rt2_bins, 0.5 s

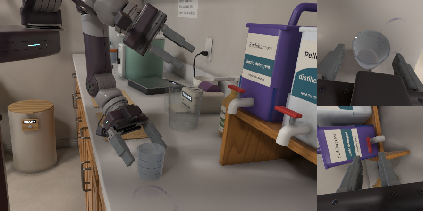R 610 67 289, 82 30 -49, -37 -37 -85, 32. L 543 42 54, 78 -23 -58, -29 -96 -1, 94. Camera 842 -507 369, -42 86 -30, 89 46 5

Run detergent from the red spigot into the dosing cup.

0 128 128 128 128 128 128 169 148 123 115 126 124 129 49
